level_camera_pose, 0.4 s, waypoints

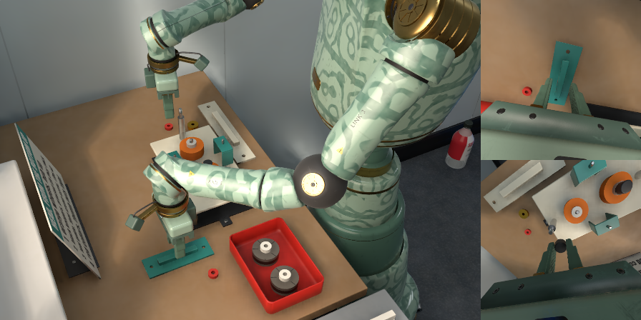R -168 898 1108, 0 100 -1, 19 -1 -98, 21. L -135 1012 798, 0 100 0, -43 0 90, 34. Base. Camera 1059, 0 69 72, 100 0 0
R458724527500600499519499402021 L466753449500600500457500590034 B500500500

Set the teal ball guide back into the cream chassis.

R470729516500600500563500422000
